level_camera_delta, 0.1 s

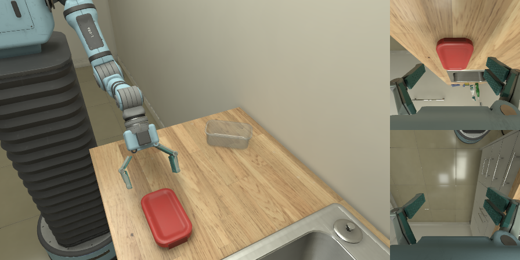R -559 405 311, 0 100 0, 90 0 44, 120. L -108 551 485, 29 75 -59, 90 0 44, 120. Camera 621, 0 62 79, 100 -1 0

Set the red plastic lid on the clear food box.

R500500500 L502503497500500500500
